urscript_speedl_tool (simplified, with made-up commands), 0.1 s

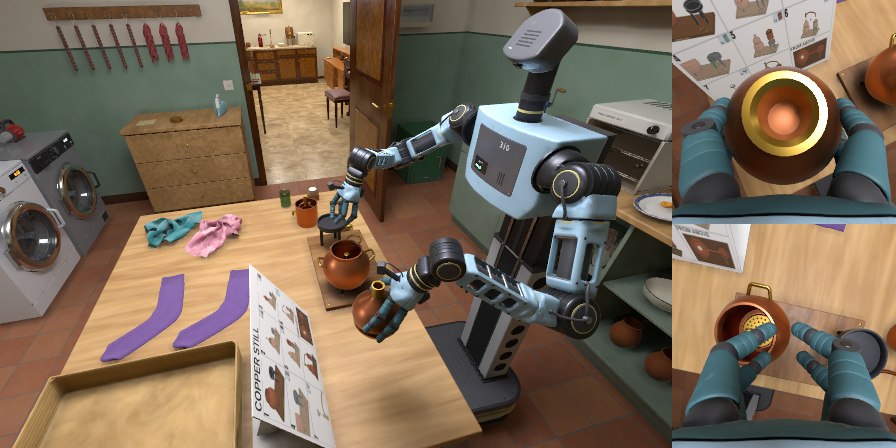R -1 610 919, -35 92 -18, -44 0 90, 14, tips 19 -15 131, 19 15 131, -19 22 131, -19 -23 131. L 87 598 504, -56 82 12, 21 0 98, 107, tips 19 61 132, 19 -62 132, -19 -65 131, -19 63 131. Base. Camera 867, -1 57 82, 100 2 0

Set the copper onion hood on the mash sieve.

right: speedl(in_tool([0.002, 0.003, 0.003, 0.00, 0.00, 0.00]), a=5)
right: rq_move(221)
right: set_thumb([0.000, 0.000, 0.000])
right: set_index([0.000, 0.000, 0.000])
right: set_middle([0.000, 0.000, 0.000])
right: set_ring([0.000, 0.000, 0.000])
left: speedl(in_tool([0.003, 0.001, 0.003, 0.00, 0.00, 0.00]), a=5)
left: rq_move(45)
left: set_thumb([0.000, 0.000, 0.000])
left: set_index([0.000, 0.000, 0.000])
left: set_middle([0.000, 0.000, 0.000])
left: set_ring([0.000, 0.000, 0.000])
set_base([-0.031, -0.258, 0.15])
